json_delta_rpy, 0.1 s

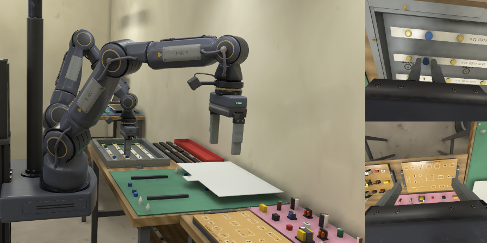R 387 -618 258, 0 0 -100, 0 100 0, 110. L 357 242 33, 0 0 -100, 1 100 0, 21. Base. Camera -70 -1522 465, 35 92 -15, 94 -35 6

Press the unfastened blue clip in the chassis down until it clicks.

{"left": {"position": {"x": -0.5, "y": 0.2, "z": 0.5}}}
